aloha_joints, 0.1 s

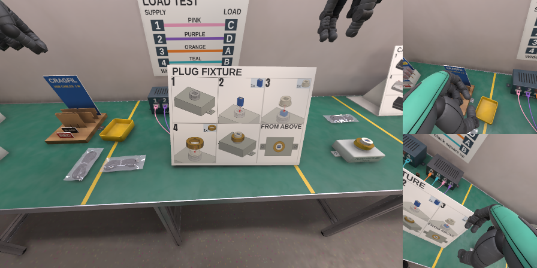R joints 138 48 -84 80 95 -108 36, 527 -262 363, -28 1 -96, 96 -6 -28, 40, tips 15 19 125, 24 74 125, 6 75 125, -10 40 66, -21 39 59. L joints 96 69 -41 107 69 -99 75, 546 337 321, 27 -33 -90, -77 -63 0, 4, tips 18 -33 107, 18 -61 108, 6 -44 74, -10 -40 66, -22 -39 60. Torso joints 157. Base. Head 0 29. Camera 196 0 402, 74 0 -68, 0 -100 0
[1.684, 1.202, -0.708, 1.874, 1.205, -1.724, 1.306, 0.05, 0.018, -0.033, 0.107, 0.018, -0.061, 0.108, 0.006, -0.044, 0.074, -0.010, -0.040, 0.066, -0.022, -0.039, 0.060, 2.410, 0.841, -1.473, 1.396, 1.659, -1.884, 0.632, 0.42, 0.015, 0.019, 0.125, 0.024, 0.074, 0.125, 0.006, 0.075, 0.125, -0.010, 0.040, 0.066, -0.021, 0.039, 0.059, 0.157, 0.000, 0.000, 0.000, 0.002, 0.500]

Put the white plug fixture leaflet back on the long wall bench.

done
